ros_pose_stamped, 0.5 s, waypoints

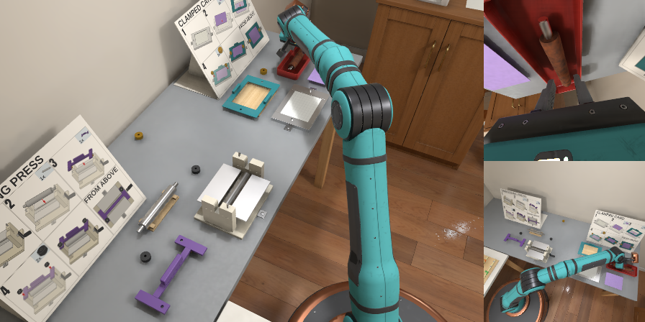R 631 -822 861, 6 -57 -82, 100 1 6, 35. Camera 176 519 1795, 31 -59 -75, -89 -46 -1
pose: {position: {x: 0.6308, y: -0.8216, z: 0.8607}, orientation: {x: 0.676, y: 0.673, z: -0.189, w: 0.234}}
gripper: {position: 0.0354}

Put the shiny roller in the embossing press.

pose: {position: {x: 0.6424, y: -0.6573, z: 0.8765}, orientation: {x: 0.681, y: 0.667, z: -0.178, w: 0.244}}
